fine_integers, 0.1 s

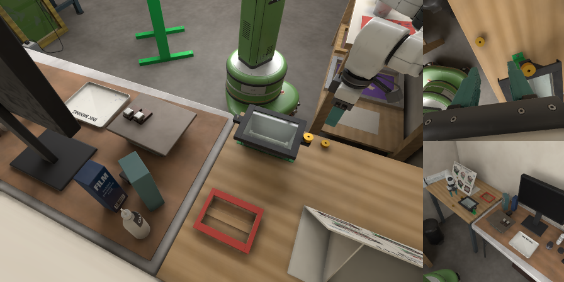R 691 -445 180, 0 0 -100, 34 -94 0, 46. Base. Camera 872 -969 692, -49 31 -81, 56 83 -3
69089,-44507,18014,-30898,-5470,-66,4571,0,0,0

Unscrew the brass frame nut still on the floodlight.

68837,-46415,18273,-31347,1621,-73,4570,0,0,4
